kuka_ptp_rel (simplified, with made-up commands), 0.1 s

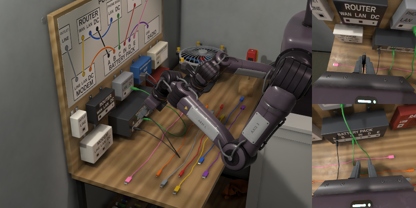R joints 18 23 -31 107 -46 -77 84, 544 -113 146, 57 -2 -82, -5 -100 -1, 21. L joints 20 8 -20 100 -17 -83 38, 609 114 196, 57 0 -82, 0 -100 0, 10. Torso joints 810. Base. Camera -55 1396 1085, 37 -78 -50, -91 -42 -1

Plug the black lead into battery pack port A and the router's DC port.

R: PTP_REL {A1 0.38, A2 -0.07, A3 -1.05, A4 -0.16, A5 1.94, A6 -1.73, A7 1.42}
L: PTP_REL {A1 3.22, A2 -0.87, A3 -0.90, A4 -4.45, A5 0.61, A6 1.21, A7 -0.07}
L: GRIP(0.1)
